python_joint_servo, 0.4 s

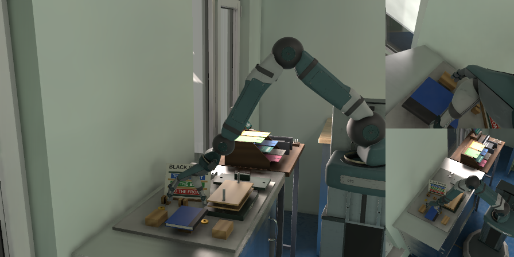R joints 73 40 112 -12 14, 249 -539 111, 16 -1 -99, 10 -100 2, 96, tips 15 -17 120, 21 110 122, 4 111 123. Torso joints 792. Base. Camera 1411 74 667, -87 -44 -22, -45 89 -2
arm.servo_j([1.274, 0.706, 1.955, -0.202, 0.251])
arm.gripper.move(0.096)
arm.move_thumb(0.015, -0.017, 0.120)
arm.move_index(0.021, 0.110, 0.122)
arm.move_middle(0.004, 0.111, 0.123)
torso.move(0.792)
base.move(0.000, 0.000, 0.000)

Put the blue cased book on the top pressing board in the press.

arm.servo_j([1.275, 0.744, 1.951, -0.246, 0.248])
arm.move_thumb(0.015, -0.017, 0.121)
